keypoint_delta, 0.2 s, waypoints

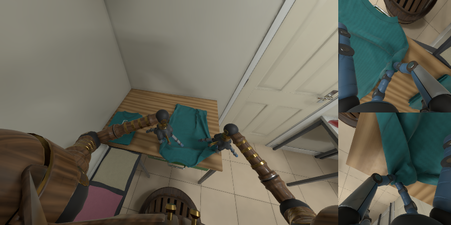R 384 882 374, 1 100 0, 43 0 90, 3, tips 0 -10 178, 146 0 157, 0 13 179, -143 0 160. L -40 794 412, 0 100 0, -39 0 -92, 1, tips 0 9 178, 144 0 159, 0 -12 178, -146 0 157. Base. Head 11 49. Camera 1696, 0 76 65, 100 0 0

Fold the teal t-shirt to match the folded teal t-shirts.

R500500500502500504498500496t500508495i500500500m500491495r497500497 L535511493502501504500501496t500492495i502500499m500509495r500500500
